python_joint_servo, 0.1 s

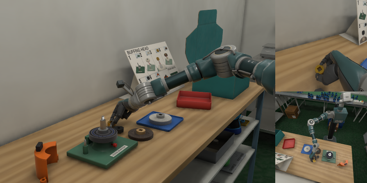R joints 92 53 -118 76 -136 39 -52, 720 -364 22, 48 31 -82, 52 -85 -1, 17, tips 15 25 124, 15 68 125, 6 45 62, -10 43 56, -22 42 51. Torso joints 661. Base. Camera 160 743 538, 36 -89 -29, -93 -38 1
arm.servo_j([1.609, 0.919, -2.058, 1.329, -2.377, 0.674, -0.910])
arm.gripper.move(0.017)
arm.move_thumb(0.015, 0.025, 0.124)
arm.move_index(0.015, 0.068, 0.125)
arm.move_middle(0.006, 0.045, 0.062)
arm.move_ring(-0.010, 0.043, 0.056)
arm.move_little(-0.022, 0.042, 0.051)
torso.move(0.661)
base.move(0.000, 0.000, 0.000)

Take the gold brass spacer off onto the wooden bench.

arm.servo_j([1.594, 0.915, -2.055, 1.320, -2.388, 0.668, -0.900])
arm.gripper.move(0.003)
arm.move_thumb(0.016, 0.029, 0.123)
arm.move_index(0.016, 0.064, 0.124)
arm.move_middle(0.006, 0.044, 0.063)
arm.move_little(-0.021, 0.041, 0.051)
